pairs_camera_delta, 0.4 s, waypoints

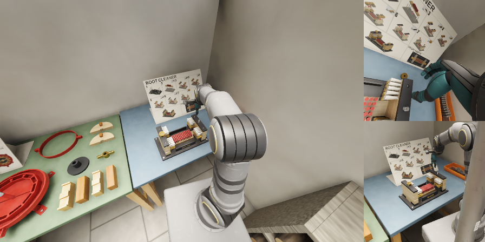R 89 -64 718, 2 71 71, 8 -71 70, 45, tips 13 11 105, 20 68 105, 5 68 105. Base. Camera 658, 0 -68 -74

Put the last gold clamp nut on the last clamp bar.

position x=-6 y=-11 z=+46 rotation rx=+1.5 ry=-32.7 rz=-33.8 grip=-1 thumb thumb_x=+0 thumb_y=+0 thumb_z=+0 index index_x=+0 index_y=+0 index_z=+0 middle middle_x=+0 middle_y=-1 middle_z=+0 | base forward=+0 left=+0 turn_left=+0.0
